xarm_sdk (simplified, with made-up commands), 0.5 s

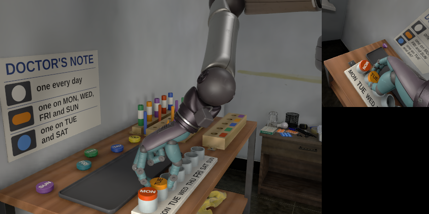R 474 163 47, 1 1 -100, 99 17 1, 30, tips 16 22 124, 25 66 124, 7 67 123, -10 43 56, -22 42 51. Base. Camera 320 747 362, 24 -94 -24, -97 -25 0
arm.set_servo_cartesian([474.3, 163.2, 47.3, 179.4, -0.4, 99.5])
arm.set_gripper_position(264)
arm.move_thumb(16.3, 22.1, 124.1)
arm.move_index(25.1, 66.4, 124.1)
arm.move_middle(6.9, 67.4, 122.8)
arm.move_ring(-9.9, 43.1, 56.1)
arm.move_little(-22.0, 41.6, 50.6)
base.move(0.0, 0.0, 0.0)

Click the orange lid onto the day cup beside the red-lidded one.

arm.set_servo_cartesian([473.2, 161.9, 48.4, 180.0, 0.0, 99.4])
arm.set_gripper_position(132)
arm.move_thumb(19.8, 66.1, 105.0)
arm.move_index(21.2, 45.7, 116.9)
arm.move_middle(5.7, 48.4, 115.6)
arm.move_ring(-10.0, 42.9, 55.9)
arm.move_little(-21.7, 41.6, 50.5)
base.move(0.0, -0.1, 0.0)
